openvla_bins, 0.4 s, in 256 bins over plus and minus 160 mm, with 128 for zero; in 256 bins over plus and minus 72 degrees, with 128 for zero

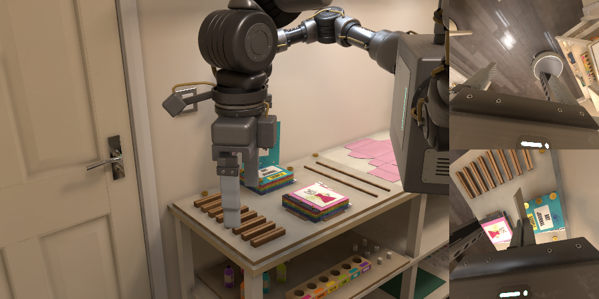R 114 -76 1553, -1 98 18, -45 -17 87, 2. L 25 64 604, 4 93 35, 25 -35 90, 110. Base. Camera 1521, -4 -93 -35

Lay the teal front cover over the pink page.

167 143 118 105 145 139 0 128 128 128 128 128 128 255 128 128 128
